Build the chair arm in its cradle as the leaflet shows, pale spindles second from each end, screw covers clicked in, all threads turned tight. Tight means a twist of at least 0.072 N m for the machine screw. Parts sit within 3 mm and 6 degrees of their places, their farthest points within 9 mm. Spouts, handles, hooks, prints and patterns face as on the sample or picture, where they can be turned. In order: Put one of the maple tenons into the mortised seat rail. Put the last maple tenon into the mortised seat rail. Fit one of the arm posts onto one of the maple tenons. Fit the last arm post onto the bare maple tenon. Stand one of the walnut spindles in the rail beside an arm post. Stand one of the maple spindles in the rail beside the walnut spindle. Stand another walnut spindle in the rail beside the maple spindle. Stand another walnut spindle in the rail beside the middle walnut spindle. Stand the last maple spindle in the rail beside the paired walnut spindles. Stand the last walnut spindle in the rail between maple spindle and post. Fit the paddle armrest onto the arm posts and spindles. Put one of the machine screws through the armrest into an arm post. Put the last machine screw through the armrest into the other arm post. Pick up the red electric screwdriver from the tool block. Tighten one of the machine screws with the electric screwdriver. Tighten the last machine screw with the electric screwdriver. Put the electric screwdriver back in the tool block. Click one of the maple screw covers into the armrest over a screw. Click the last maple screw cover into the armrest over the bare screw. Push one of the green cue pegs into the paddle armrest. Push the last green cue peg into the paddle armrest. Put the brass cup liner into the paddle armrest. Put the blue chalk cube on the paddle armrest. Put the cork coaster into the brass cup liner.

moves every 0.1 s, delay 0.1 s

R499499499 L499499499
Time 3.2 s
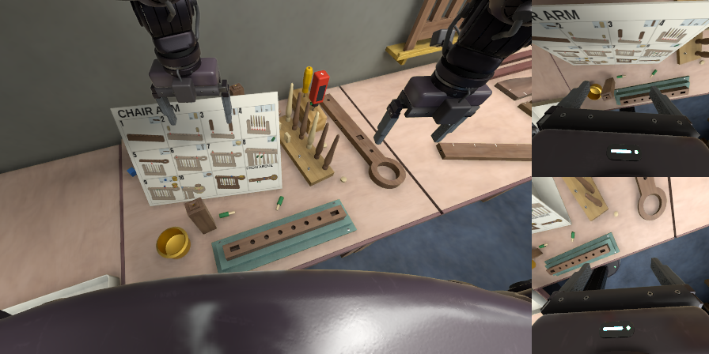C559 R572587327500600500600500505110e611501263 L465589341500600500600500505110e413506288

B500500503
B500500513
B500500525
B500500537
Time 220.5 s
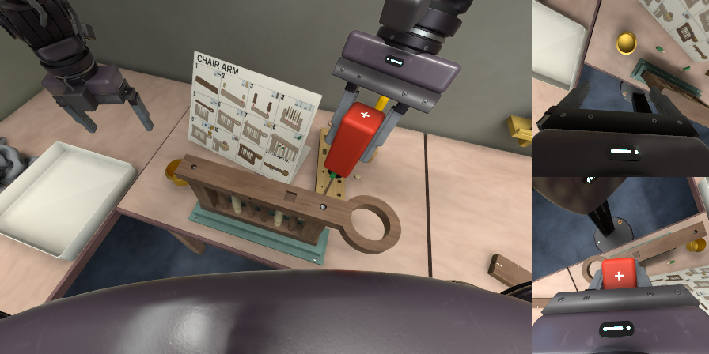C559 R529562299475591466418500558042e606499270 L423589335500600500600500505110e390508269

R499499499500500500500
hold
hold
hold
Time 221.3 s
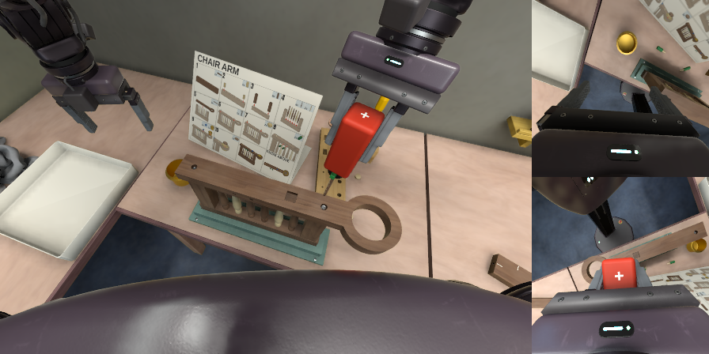C559 R529562299475591466418500558042e606499270 L423589335500600500600500505110e391508269

R500499499
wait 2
R501504491
R502508485
R502507487
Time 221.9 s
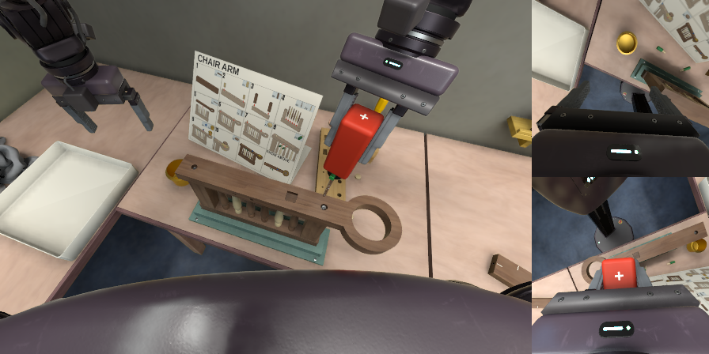C559 R529563298476591466418500558042e607500270 L423589335500600500600500505110e391508268

R501503493
R500502497
R500502498
R500501499
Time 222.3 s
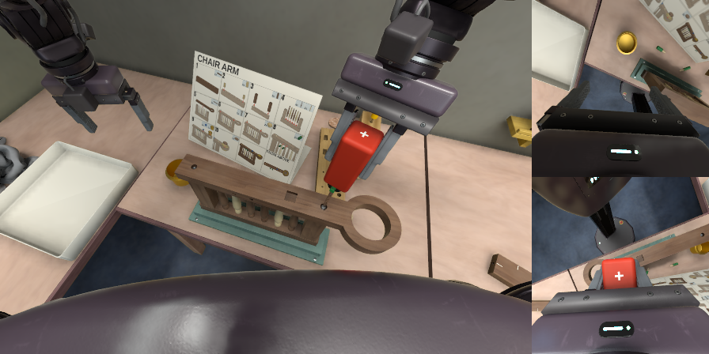C559 R529565295475591466418500558042e609502270 L423589335500600500600500505110e391508269

R500501499
hold
hold
hold
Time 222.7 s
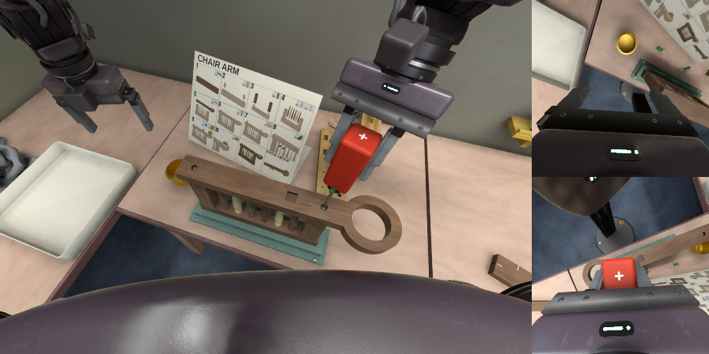C559 R529566295476591466418500558042e610502270 L423589335500600500600500505110e391508269

R500504498
R500507498
R501508499
R501508499
hold
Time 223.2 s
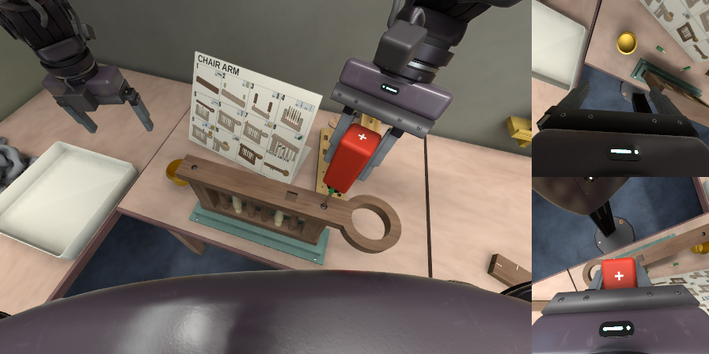C559 R530567296476591466418500558042e610503271 L423589335500600500600500505110e391509269

hold
hold
R501508498
hold
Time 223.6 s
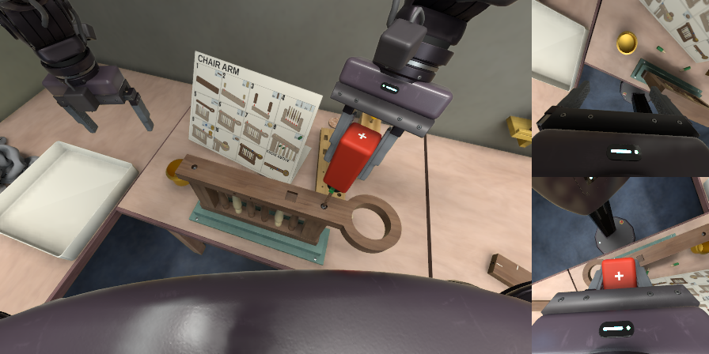C559 R530566296476591466418500558042e609502271 L423590335500600500600500505110e391508269

hold
R500508498
hold
hold
